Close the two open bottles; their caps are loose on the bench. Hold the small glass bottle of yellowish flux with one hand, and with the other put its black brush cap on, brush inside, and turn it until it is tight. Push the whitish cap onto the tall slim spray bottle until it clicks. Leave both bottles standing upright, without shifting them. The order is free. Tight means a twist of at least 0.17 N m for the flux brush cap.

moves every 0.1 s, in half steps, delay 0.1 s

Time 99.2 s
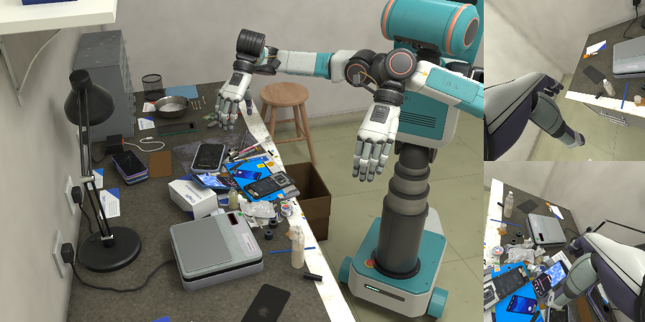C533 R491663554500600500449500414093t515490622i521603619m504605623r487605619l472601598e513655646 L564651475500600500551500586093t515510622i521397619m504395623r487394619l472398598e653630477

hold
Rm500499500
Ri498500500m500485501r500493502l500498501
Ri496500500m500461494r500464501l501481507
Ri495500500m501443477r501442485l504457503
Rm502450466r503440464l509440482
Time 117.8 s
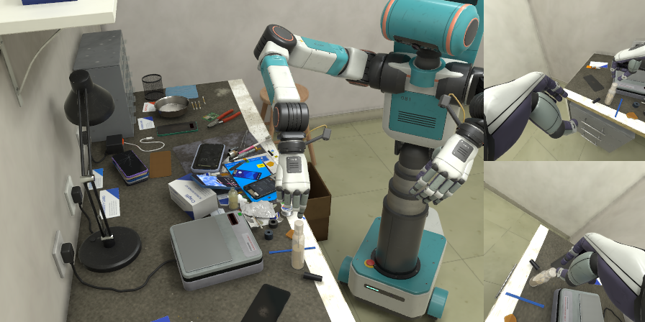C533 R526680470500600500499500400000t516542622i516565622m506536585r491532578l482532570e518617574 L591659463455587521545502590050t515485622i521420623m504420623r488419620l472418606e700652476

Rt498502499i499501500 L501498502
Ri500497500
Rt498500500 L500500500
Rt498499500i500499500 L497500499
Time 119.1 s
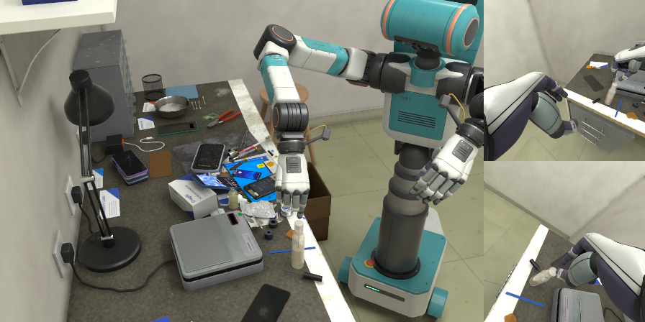C533 R525680470500600500499500400000t515540622i516564623m506537586r491531578l482532570e518617575 L591659463455587521545502589050t515485622i521420623m504420623r488419620l472418606e700652476

Ri501495499
hold
Ri500503501
Ri499504501
Rt499500499
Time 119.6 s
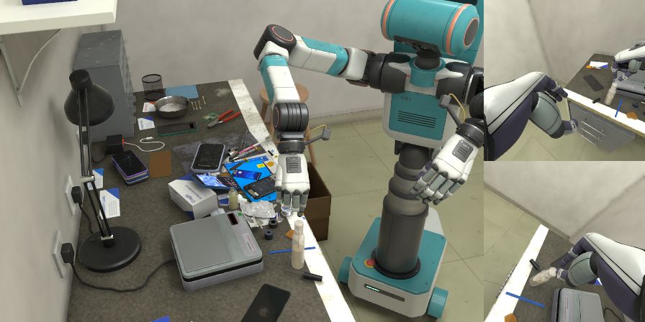C533 R525680470500600500499500400000t515540622i516560622m506537586r491531578l482532570e518617575 L591659463455587521545502589050t515485622i521420623m504420623r488419620l472418606e700652476

Ri500498499
Ri501496499
Rt499499500i500501500
Rt499498500i499504501
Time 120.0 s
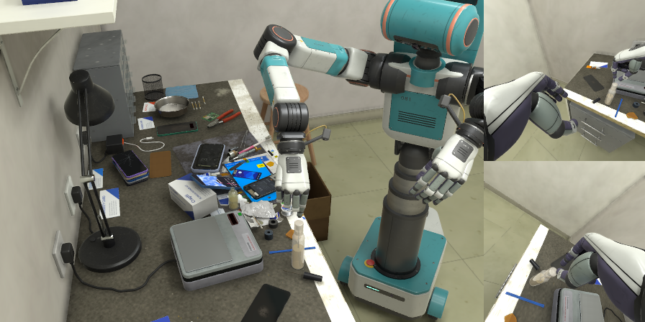C533 R525680470500600500499500400000t515540622i516560622m506537586r491531578l482532570e518617575 L591659463455587521545502590050t515485622i521420623m504420623r488419620l472418606e700652476

hold
Ri500501500
Rt500499500i500497499
Ri500498500
Ri500502500
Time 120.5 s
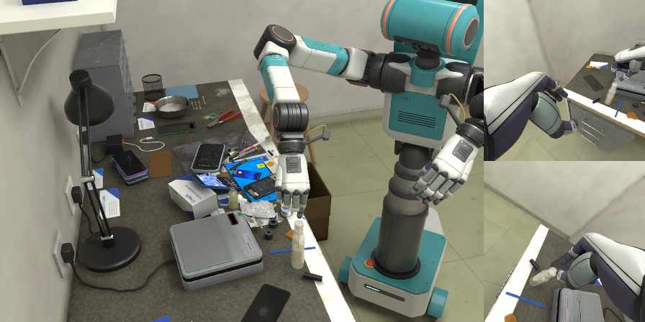C533 R525680470500600500499500400000t515538622i516563622m506537587r491531578l482532570e518617575 L591659463455587521545502590050t515485622i521420623m504420623r488419620l472418606e700652476

Rt500499500
Ri500499500
Ri500496499
Rt500499500i500495499
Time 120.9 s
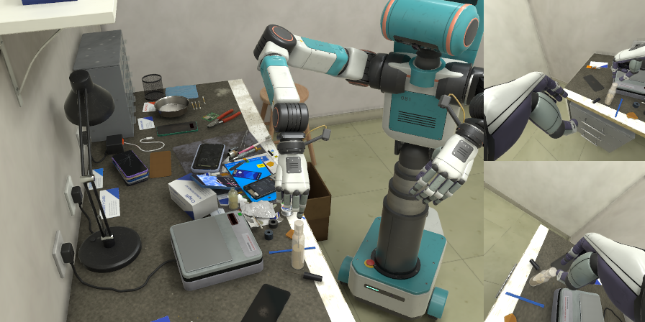C533 R525680470500600500499500400000t515537622i516564622m506537587r491531578l482532570e518617574 L591659463455587521545502589050t515485622i521420623m504420623r488419620l472418606e700652476

hold
R500498500i500503500
R502500499
Ri499504501
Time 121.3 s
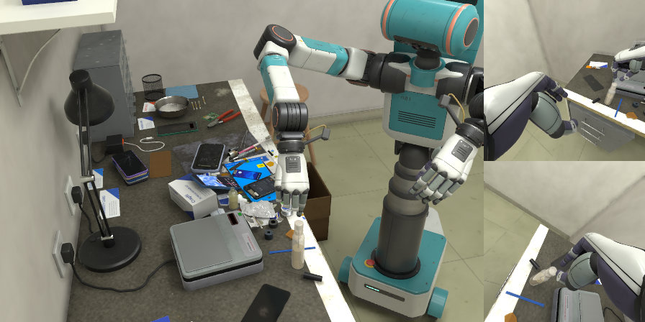C533 R525680470500600500499500400000t514536622i516560622m506537587r491531578l482532570e518617575 L591659463455587521545502589050t515485622i521420623m504420623r488419620l472418606e700652476

R502498499t500499500i499504501
hold
R501498502i500498500
Ri501495499
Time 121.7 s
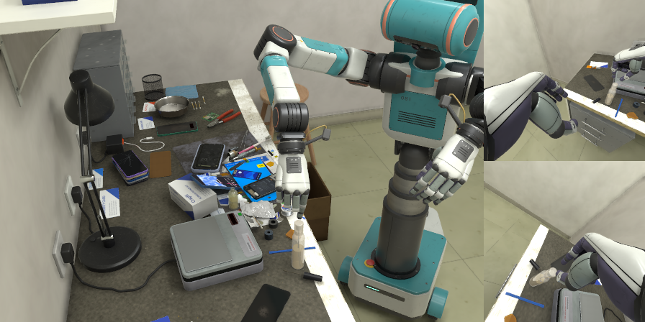C533 R526680470500600500499500400001t514535622i515566623m506537587r491531578l482532570e518617574 L591659463455587521544502590050t515485622i521420623m504420623r488419620l472418606e700652476

Rt501499500
hold
Ri499503501
Rt500499500i499504501
Ri500502500
Ri500498500
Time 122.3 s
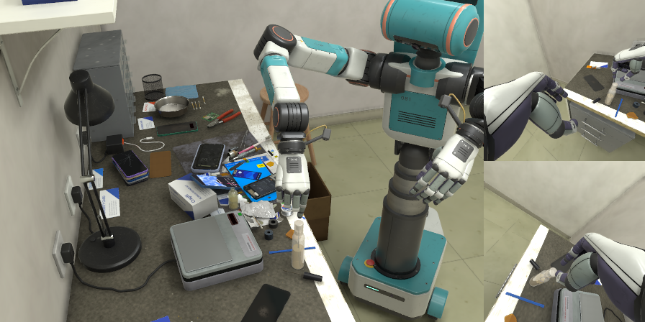C533 R526680470500600500499500400001t515534622i515564622m506537587r491531578l482532570e518617574 L591659463455587521544502590050t515485622i521420623m504420623r488419620l472418606e700652476

Ri500499500
Ri500501500
Ri500498500
Rt500499500i501496499
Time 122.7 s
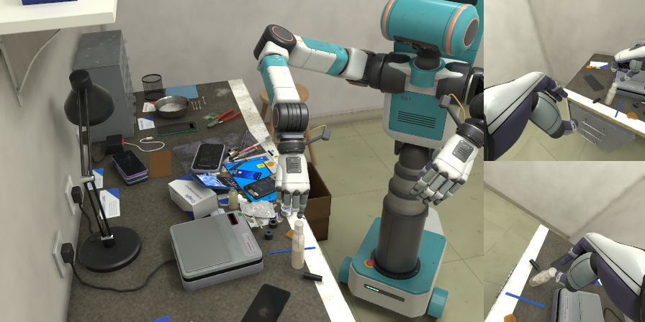C533 R525680470500600500499500400001t515534622i516564622m506537587r491531578l482532570e518617574 L591659463455587521544502590050t515485622i521420623m504420623r488419620l472418606e700652476

R500498504i501495499 L501498502
hold
Ri499504501
Rt500494500i498509501 L498498501
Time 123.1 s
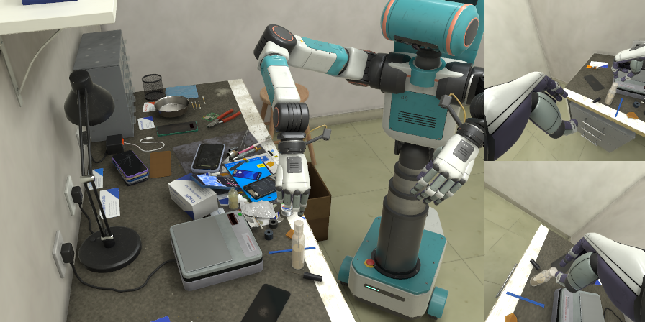C533 R526680470500600500499500400000t515533622i517559621m506537587r491531578l482532570e518617575 L591659463455587521544502590050t515485622i521420623m504420623r488419620l472418606e700652476

Rt500491500i499512501
Rt500489500i499511500
Ri500507500
R503498501
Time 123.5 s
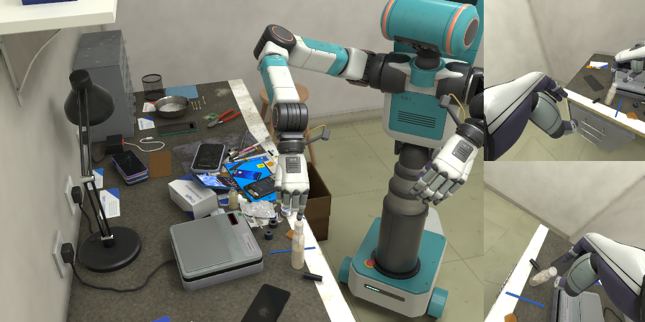C533 R525680470500600500499500400016t515523622i515572623m506537587r491531578l482532570e518617575 L591659463455587521545502589050t515485622i521420623m504420623r488419620l472418606e700652476

hold
hold
hold
R500504500
R500520500
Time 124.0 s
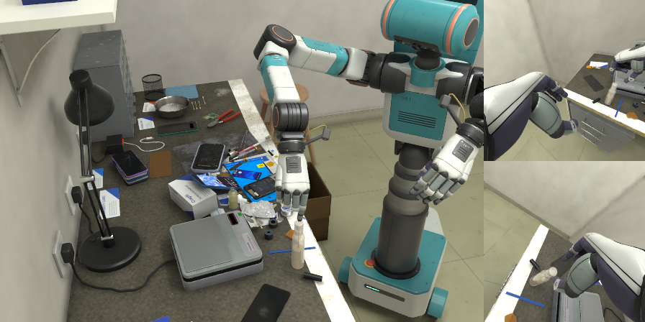C533 R525680470500600500499500400019t515521622i515574623m506537587r491531578l482532570e518617575 L591659463455587521545502590050t515485622i521420623m504420623r488419620l472418606e700652476

R501534502
R501540502
R500538500
R500530500
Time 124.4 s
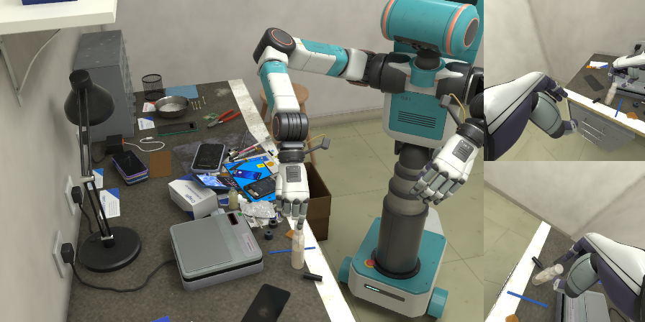C533 R526688470500600500499500400019t515521622i515574623m506537587r491531578l482532570e517619574 L591659463455587521545502590050t515485622i521420623m504420623r488419620l472418606e700652476

R500520500
hold
hold
hold
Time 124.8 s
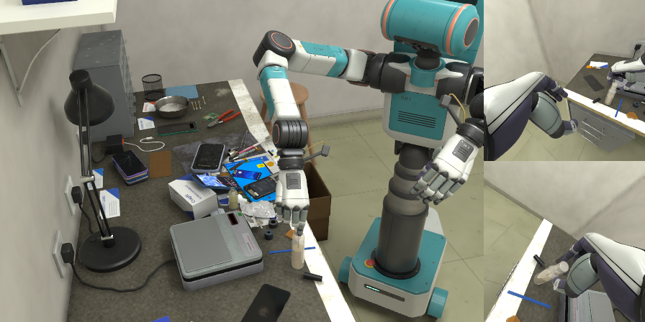C533 R526691470500600500499500400019t515521622i515574623m506537587r491531578l482532570e517621573 L591659463455587521545502590050t515485622i521420623m504420623r488419620l472418606e700652476

Rt500504500i500497500
Rt500505500i500496500
hold
R501500502t500504500i500496500
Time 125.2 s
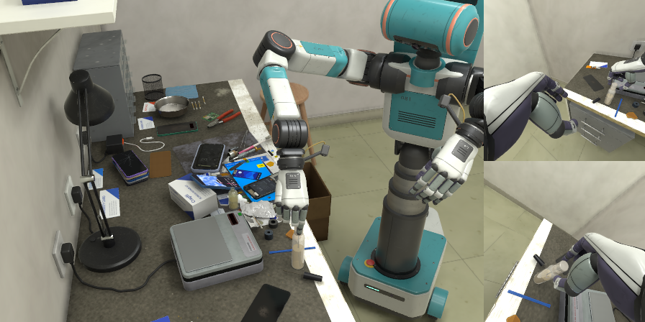C533 R525691470500600500498500400014t515525622i515571623m506537587r491531578l482532570e517621573 L591659463455587521545502589050t515485622i521420623m504420623r488419620l472418606e700652476

Ri500496500
Rt500503501i500496500
R502498499t500503500i500495499
Rt500504500i500495499
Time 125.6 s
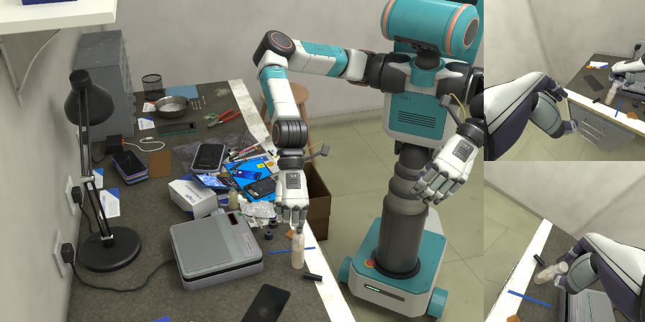C533 R525691470500600500499500400009t515528622i515566623m506537587r491531578l482532570e517621573 L591659463455587521545502590050t515485622i521420623m504420623r488419620l472418606e700652476

Rt500505500i500497500
Rt500501499i500503500
R497498504t500505498i500498500m500499499r500499498l501500499
Rt501508497i501491498m500498496r500499496l502499496
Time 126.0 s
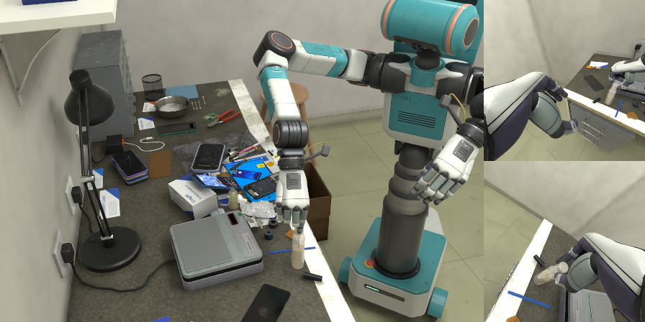C533 R526691470500600500499500400006t515531622i515566623m506537587r491531578l482532570e517621572 L591659463455587521544502590050t515485622i521420623m504420623r488419620l472418606e700652476

Rt501510497i501490498r500499496
Rt501512497i501490498m501498496r500499496l502499496
Rm501498496r500499496l502500496
Rt501511497i502489498m500498496r500499496l501500496
